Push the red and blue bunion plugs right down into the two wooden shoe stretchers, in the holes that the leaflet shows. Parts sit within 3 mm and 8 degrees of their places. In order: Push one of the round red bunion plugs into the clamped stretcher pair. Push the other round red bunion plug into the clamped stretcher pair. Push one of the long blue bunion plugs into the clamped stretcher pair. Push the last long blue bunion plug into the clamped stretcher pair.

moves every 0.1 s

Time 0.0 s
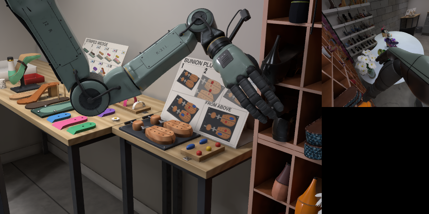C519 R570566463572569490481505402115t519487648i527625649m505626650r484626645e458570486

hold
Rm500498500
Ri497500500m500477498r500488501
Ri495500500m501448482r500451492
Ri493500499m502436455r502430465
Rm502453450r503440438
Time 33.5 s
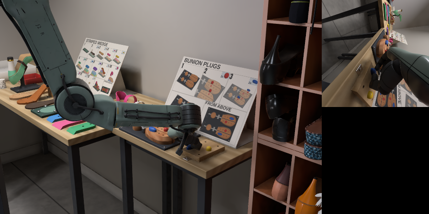C519 R531642560551572547433500574003t522538629i524570631m508552589r486548579e447574488

Rt500499500i500499500
Rt500501498i500498498
Rt501503497i501496497m500500497r500500497
Rt501505497i501495497m500499496
R500496500r500500496
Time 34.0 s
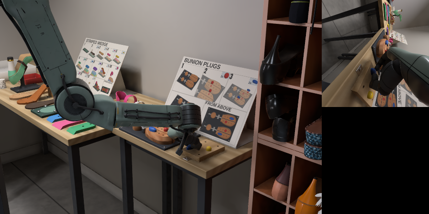C519 R531642560551572547433500574003t522538628i524569630m508552586r486549577e447574488

R500493500i501495498m500500496r500500497
R500492500t500504499i501497499m500500496r500500497
R500491500t500503499m500500496r500501497
R500489501500501500500i500497499m500500497r500501497
R499488503500504500500m500501498
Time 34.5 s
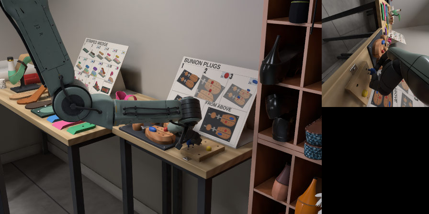C519 R531636560552572546434500575003t522538629i524569631m508552581r486550572e445575487

R499486509500511500500
R498484515500518500500
R497486519500522499500t500504499r500501500
R497489521500524499500i501496498m500501499r500501499
R498491520500522499500t501505498i501495497m500501498r500501498
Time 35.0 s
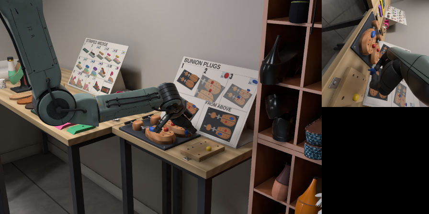C519 R531630569565572524465501594004t522538629i524569631m508553579r486550571e434577486

R499493518501520499500t501506498m500501497r500501497
R499495516501519499500t501506497i501494497
R499496514500517499500m500500498r500501498
R499496513500515499500
R499497513501515499500
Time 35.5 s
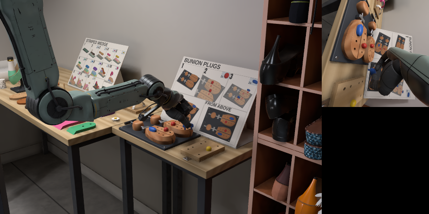C519 R531627575570572501498501600004t522538629i524569631m508554576r486552568e431577488

R499497513501515500500t500505498i501495498
R500498513500515500500t500506497i501494497
R500498513500515500500
R499498514500515500500
R499498515500516500500
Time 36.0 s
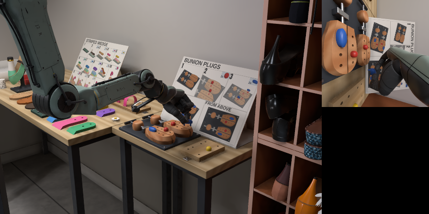C519 R531626582567572481527500596004t522538629i524569631m508554576r486552567e433576495

R500499517500519499500
R501499518500520499500
R501499520500521500500
R501500521500521500500
R500501520500519500500
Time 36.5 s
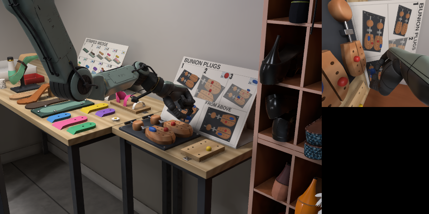C519 R531626591556571457561500579004t522538629i524569631m508554576r486552567e440570514

R500503518500516500500
R500503515500512500500
R500503511500509501500
R500505507500505501500
R500507505500502500500
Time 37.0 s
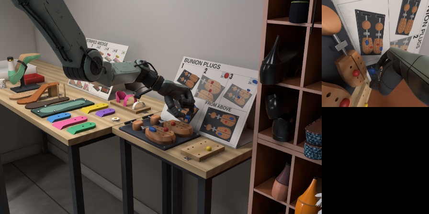C519 R530628597547571448574500567004t522538629i524569631m508554576r486552567e446560530

R500507503t501504499i501496498
R500505502t501503499i501497499m500500501r500500501
R500504500m500500502r500499502
R500503499m500499503r500499503
R500502500m500499503r500499503
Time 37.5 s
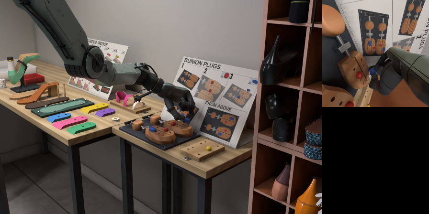C519 R530631598547571448574500567004t523538629i525569631m508553579r486551570e446559532

R500502500
hold
R500501500
hold
hold
hold
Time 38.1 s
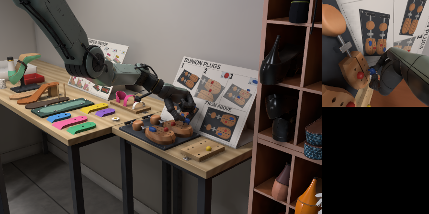C519 R530631598547571448574500567004t523538629i525569631m508553580r486551571e447558533

R499500500501500501500
R499501499502499501500
R500502499
R500502499501500500500
R500502500
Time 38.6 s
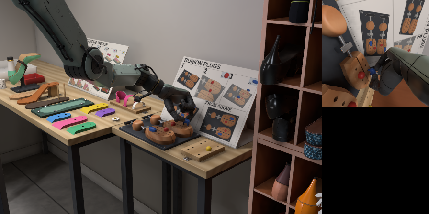C519 R530632598547573450574499567004t523538629i525569631m508553580r486551571e446560531

R500503500
R501503500
R500504500
R500505500
R500505500
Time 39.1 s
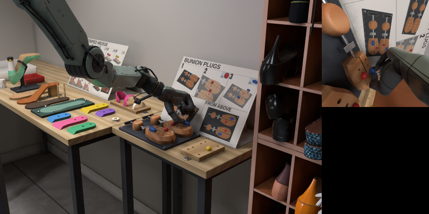C519 R530635598547573450574499567004t523538629i525569631m508553580r486551571e447559532

R500505500
R500504500
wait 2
Rt500502499i500498499
R500500500t500501500i500499500
R500499500t500499500i500501500
R500497499
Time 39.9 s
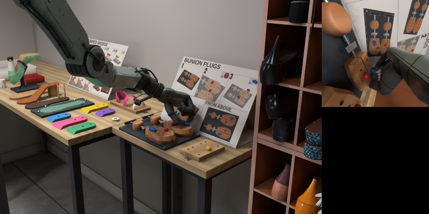C519 R530636598546573450574499567004t522537629i525569631m508553580r486551571e447558533

R500496499t500498500i500502500
R500495500t500497500i499505500m500500502r500499502
R500494500t500495500i499508499m500500506r500498505
R500492500t500492501i498510499m500500507r500499506
R499490499t500491501i499511500m499500506r500499505
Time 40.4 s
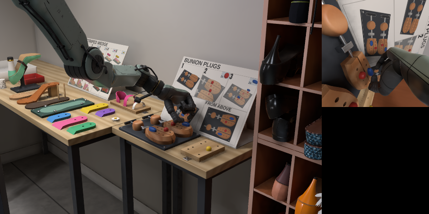C519 R530633598546573450574499567014t522532629i524577630m508552585r486549576e446560531

R497486497t499490502i498511500m499500504r500500503
R494483494t496490506i498511503r500500502
R491481490t497493506i498508505
R487481486t499496503
R485481483t501500499
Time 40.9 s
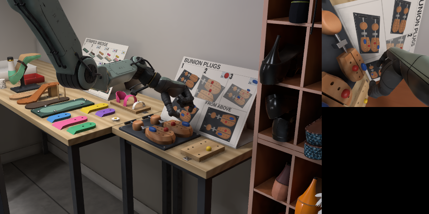C519 R526623593547573450574499568034t519519635i521592635m507552589r486549579e441566523

R483482481
R481482480
R479482478
R479483477
R481485478
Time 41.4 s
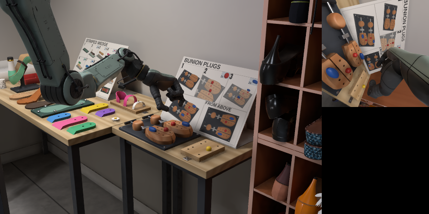C519 R515613582547573451573499568034t520520634i521593635m507552589r486549579e433573509

R484487482
R489491487
R493494492
hold
R499499500
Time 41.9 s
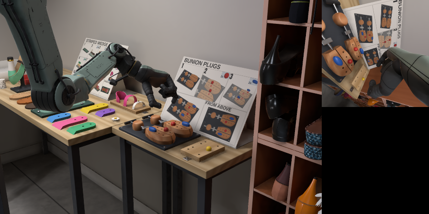C519 R510608576547573450574499568034t520520634i521593635m507552589r486549579e430575503

hold
hold
hold
hold
hold
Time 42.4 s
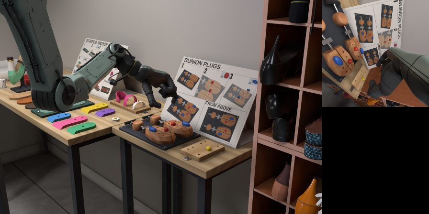C519 R510609576547573450574499567034t520520634i521593635m507552589r486549579e430575503

hold
hold
hold
hold
hold
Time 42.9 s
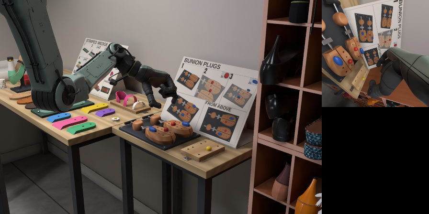C519 R510609576547573450574499567034t520520634i521593635m507552589r486549579e430575503

done
